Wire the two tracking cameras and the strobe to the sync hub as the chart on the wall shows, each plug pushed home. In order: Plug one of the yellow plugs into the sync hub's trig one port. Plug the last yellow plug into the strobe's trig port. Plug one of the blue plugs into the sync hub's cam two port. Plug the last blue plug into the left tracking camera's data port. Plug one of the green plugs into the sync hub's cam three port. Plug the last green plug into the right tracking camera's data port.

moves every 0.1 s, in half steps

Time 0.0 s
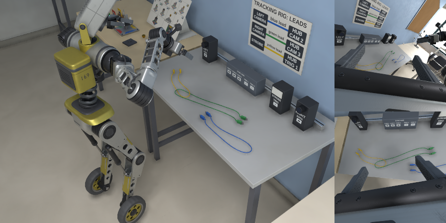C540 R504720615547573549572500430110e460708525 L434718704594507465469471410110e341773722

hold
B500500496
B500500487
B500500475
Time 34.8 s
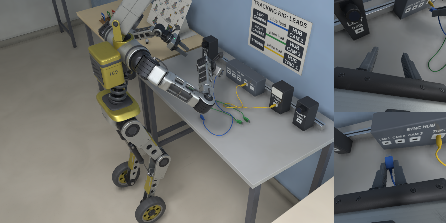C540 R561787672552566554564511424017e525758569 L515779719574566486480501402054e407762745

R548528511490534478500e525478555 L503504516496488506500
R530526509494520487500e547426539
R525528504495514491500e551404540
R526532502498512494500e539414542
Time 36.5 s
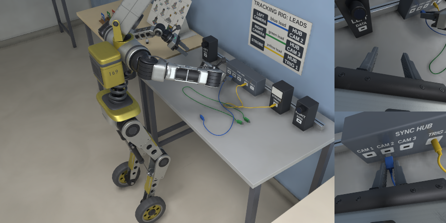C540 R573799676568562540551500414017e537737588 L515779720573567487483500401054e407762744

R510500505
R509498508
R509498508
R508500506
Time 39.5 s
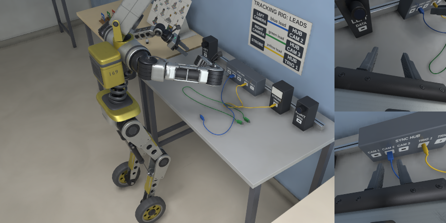C540 R567787672568561540551500414031e538731582 L515779720573567487483500401054e407762745

hold
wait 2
B500500497
B500500491
B500500484
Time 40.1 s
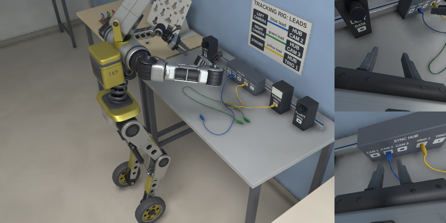C540 R567787671568561539550500413031e537731581 L516779719573567487482500402054e409762745

R500500500 B500500478
B500500471
L502500499 B500500464
R501500497 B500500458
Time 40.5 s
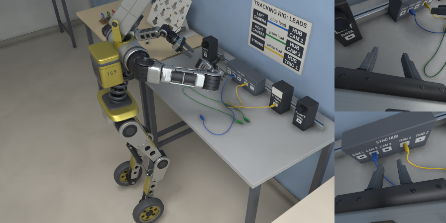C540 R570787659572561533542500409031e533731572 L524779711572567480474500404054e419762746

B500500453
B500500447
B500500442
L499500498 B500500437
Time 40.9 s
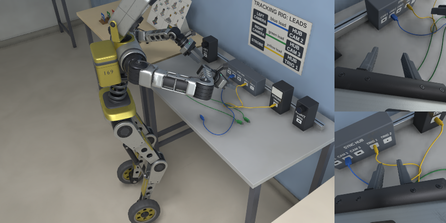C540 R573787635576561522527500404031e522731555 L535779695568567469459500409054e437762745

R499500498 L499500498500502500500 B500500433
B500500429
B500500425
B500500422
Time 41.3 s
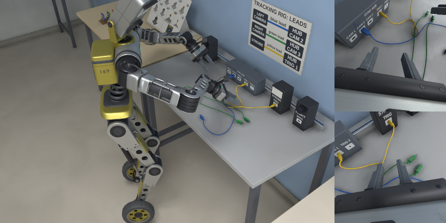C540 R571787603579561505506500400031e504731536 L547779670559567455439500420054e462762740

B500500420
B500500418
B500500417
R500500500500502500500 B500500416
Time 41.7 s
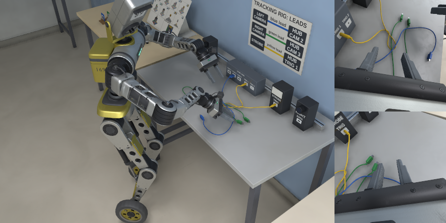C540 R560787568578561485481500402031e479731519 L553779638546567442422500438054e488762728

B500500416
R500500500 B500500416
B500500417
B500500419
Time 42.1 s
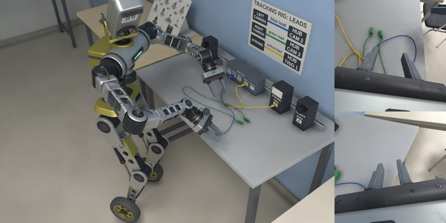C540 R540787536571561466456500410031e449731510 L551779606530567432408500460054e511762709

B500500421
B500500423
B500500426
B500500430
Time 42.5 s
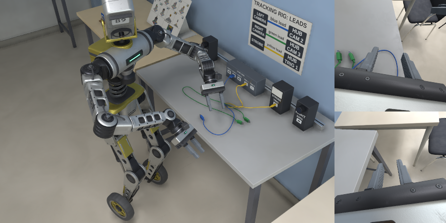C540 R515787512561561450436500423031e421731508 L542779577513567427402500482054e528762687

B500500434
B500500438
B500500443
B500500449
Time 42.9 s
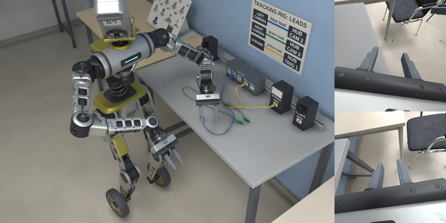C540 R491787497550561439423500436031e398731511 L530779556499567426400500501054e537762666

R503500501 B500500455
B500500460
B500500466
B500500473
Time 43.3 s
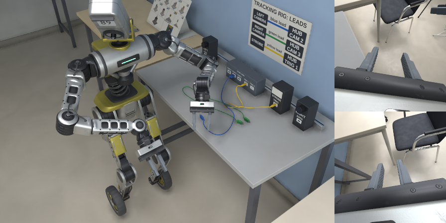C540 R474787490542561433416500446031e383731515 L520779544490567426401500514054e540762652

L503500501 B500500480
B500500486
R503500501500498500500 L503500501500498500500 B500500493
B503500498
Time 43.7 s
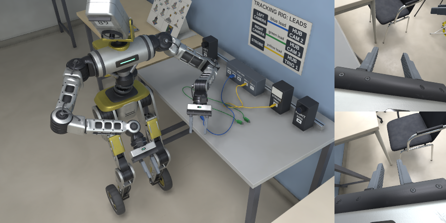C540 R468787488540561432414500450031e378731517 L517779539487567427402500518054e541762647

B510500500
B521500501
B532500500
B541500500
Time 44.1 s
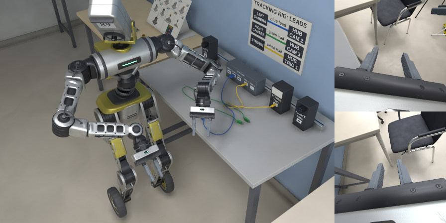C540 R473787482540561432414500449031e382731510 L521779533487567427401500517054e545762640

B549500500
B556500500
B561500500
B565500500
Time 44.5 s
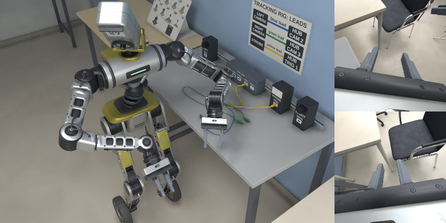C540 R484787461540561432414500449031e394731490 L533779512487567427402500517054e557762620

B567500500
L500500500 B567500500
B565500500
B562500500
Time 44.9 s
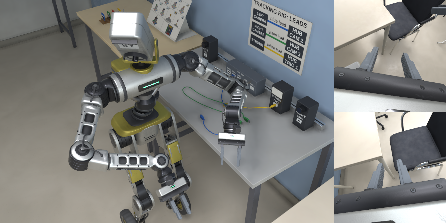C540 R499787435540562432414500449031e409731464 L547779487487567427402500517054e572762594

B557500500
B551500500
B544500500
B535500500
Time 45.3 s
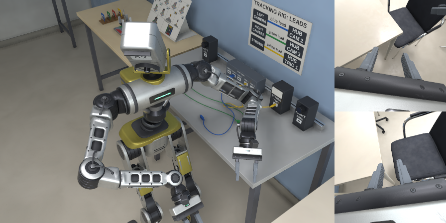C540 R511787416540562432414500449031e420731444 L559779467487567427402500517054e583762575

B525500500
B514500500
B505500501
B500500505
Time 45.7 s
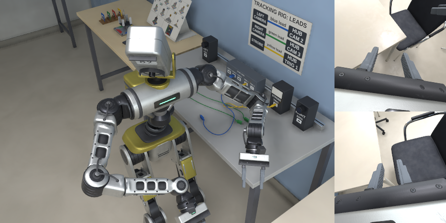C540 R514787409540562432414500449031e424731438 L563779460487567427401500517054e587762568

B499500511
B500500518
B501500524
R502500499 B501500531
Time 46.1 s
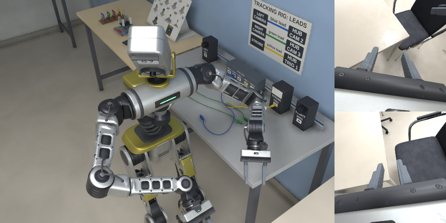C540 R521787412543561434416500445031e430731436 L567779465491567426401500512054e586762574

L501500502 B500500537
B500500543
R501500502 B500500549
B500500555
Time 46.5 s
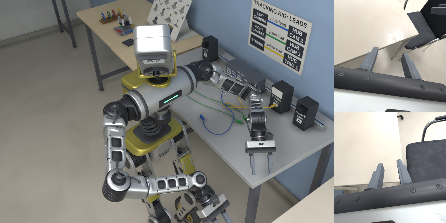C540 R539787419552561440424500435031e445731432 L577779479501567426400500499054e582762589

B500500560
B500500564
B500500568
L501500502 B500500572
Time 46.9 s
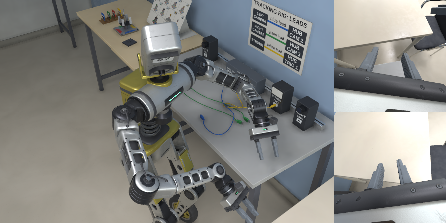C540 R563787435562562451438500421031e468731429 L589779500515567427402500480054e572762610

B500500576
R501500502 B500500579
B500500580
B500500582
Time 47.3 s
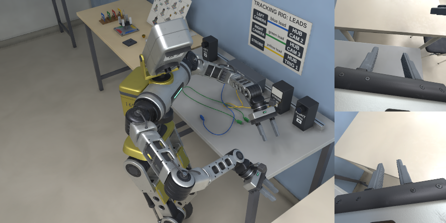C540 R588787460572562467458500409031e497731432 L597779530532567433409500458054e555761632

R500498500 B500500583
B500500584
B500500584
R500500500 B500500584
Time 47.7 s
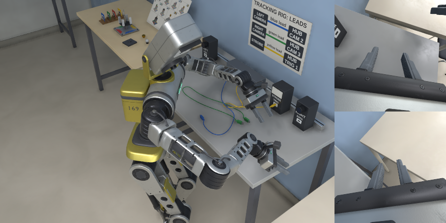C540 R607787492578562487483500401031e527731442 L598779562548567443423500436054e532761651

B500500583
B500500581
B500500579
B500500576
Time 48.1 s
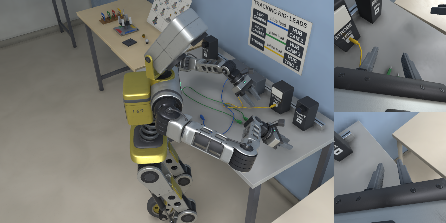C540 R617787528579562506508500400031e552731459 L592779593560567456441500419054e505761662

B500500573
B500500569
B500500565
R499500498 B500500560
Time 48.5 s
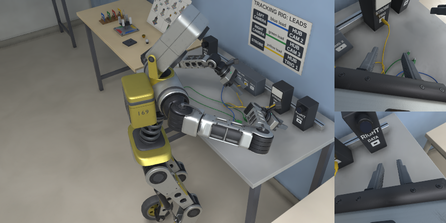C540 R618787559576562523529500404031e569731478 L580779618568567470460500408054e481761667

L502500499 B500500555
B500500550
B500500545
B500500539
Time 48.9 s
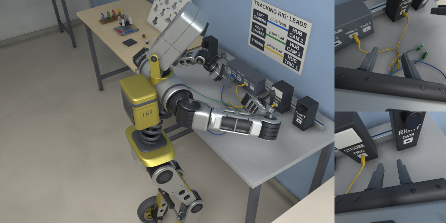C540 R615787581571562534543500410031e579731494 L568779634572567481474500403054e463761667

B500500532
R501500497 L501500497 B500500525
B500500519
B500500513
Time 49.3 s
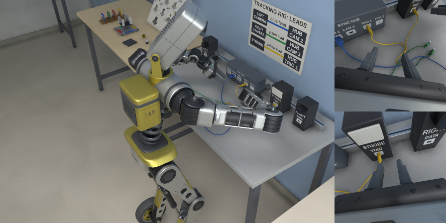C540 R612787593568561540550500414031e583731503 L561779641573567487482500402054e453762666

hold
hold
hold
hold
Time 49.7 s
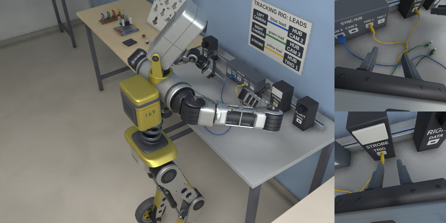C540 R612787594568561541551500414031e584731504 L560779642573567488483500401054e452762666

hold
R482496502496492501504 L494500513500496500503
R460490505491482503506 L484500529500488500490
R430484511483466506500 L471500552500478500500
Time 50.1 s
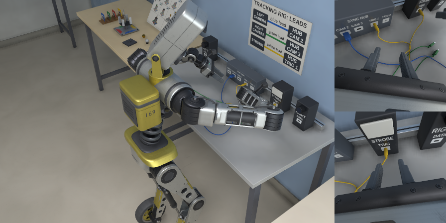C540 R606786595563565544559497420037e584730503 L558779646574567492490500401044e450761666

R404482516477454508505 L459500573500470500490
R385484516473446509500e505456509 L452500588500466500500
R379490516473442509505e503456522 L449500593500464500500
R378496514471442508500e504460530 L450500591500464500500
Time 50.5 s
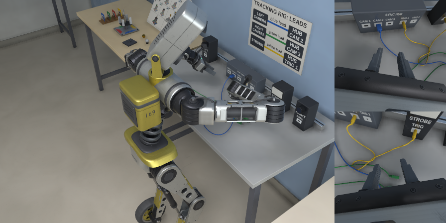C540 R581783598539577551587488451047e585722505 L548779665574567511515500401035e438755668

R377504512472442510505e500466544 L455500580500466500500e472480499
R377512512472444510500e499472553 L465502560500474500500e471478501
R379518511472444510503e495478565 L477502539500484500503
R379524509472442510500e490486575 L490500520
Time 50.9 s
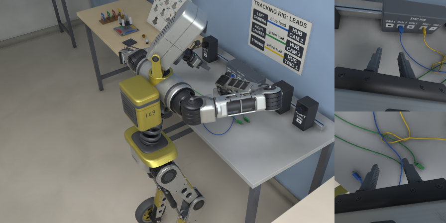C540 R558785601516588545599488489055e584715516 L541779676571567523531500405037e431750668

R380530509472442510500e485496581 L497500505501498502495
R386534507473444509500e480500585
R394538504475450508500
R419532504481462506500
